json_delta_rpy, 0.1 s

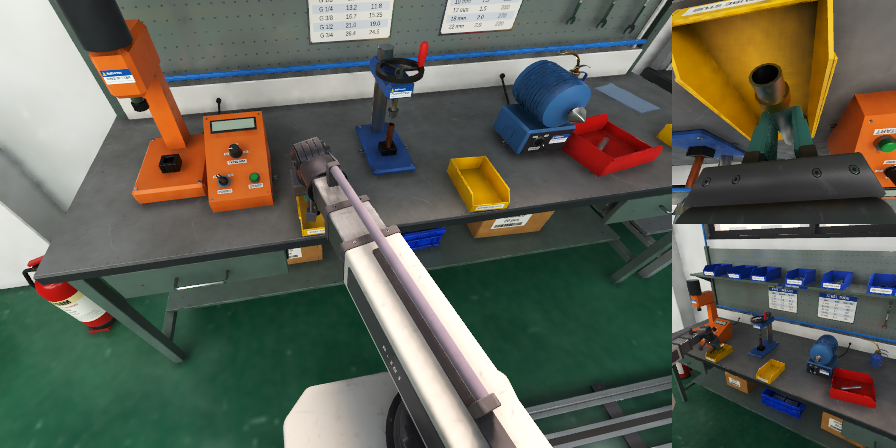R 630 113 66, 35 -2 -94, -4 100 -3, 21. Base. Camera 31 156 644, 63 -11 -76, -18 -98 0

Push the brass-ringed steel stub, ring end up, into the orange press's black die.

{"arm": {"position": {"x": -2.2, "y": -2.1, "z": 2.2}, "rotation": {"roll": -3.1, "pitch": -1.7, "yaw": 3.4}, "grip": 0.00}}
